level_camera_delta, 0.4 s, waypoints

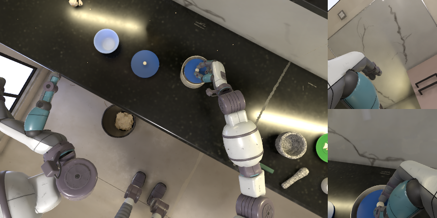R 160 1035 245, -57 79 23, 36 -1 93, 3, tips 24 42 153, 24 74 155, 9 56 79. L -315 496 93, -4 6 100, 99 -10 5, 119, tips 21 13 152, 30 -130 154, 6 -130 154. Camera 1158, 0 100 6, 100 0 0

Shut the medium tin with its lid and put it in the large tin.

R500511500500500500497t503519494i503482493m500500500 L500500499
